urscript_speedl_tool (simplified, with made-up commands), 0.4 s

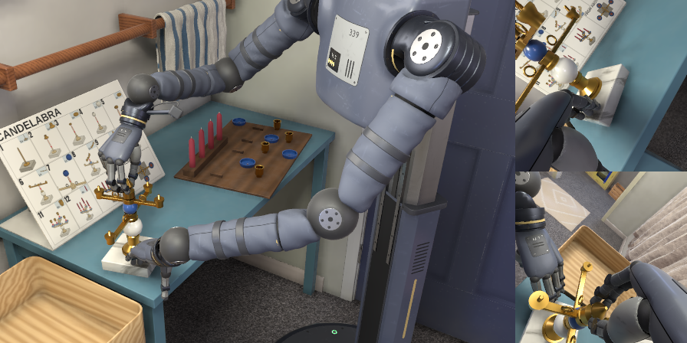R -280 670 1102, 1 100 0, -45 0 -89, 12, tips 14 33 124, 24 59 125, 6 61 125, -10 41 57, -22 41 52. L -214 850 1002, -17 98 9, 52 17 -84, 96, tips 15 12 123, 21 -106 124, 4 -106 125, -13 -107 122, -28 -104 102. Base. Camera 882, 1 49 87, 100 -3 0

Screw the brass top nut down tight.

right: speedl(in_tool([-0.004, -0.001, 0.000, 0.00, -0.01, 2.04]), a=5)
right: rq_move(255)
right: set_thumb([0.000, 0.000, 0.000])
right: set_index([0.000, 0.000, 0.000])
right: set_middle([0.000, 0.000, 0.000])
right: set_ring([-0.001, 0.002, -0.002])
right: set_little([-0.001, 0.002, -0.002])
left: speedl(in_tool([0.000, 0.000, 0.000, 0.00, 0.00, 0.00]), a=5)
left: rq_move(0)
left: set_thumb([0.000, 0.000, 0.000])
left: set_index([0.000, 0.000, 0.000])
left: set_middle([0.000, 0.000, 0.000])
left: set_ring([0.000, 0.000, 0.000])
left: set_little([0.000, 0.000, 0.000])
set_base([0.000, 0.000, 0.000])
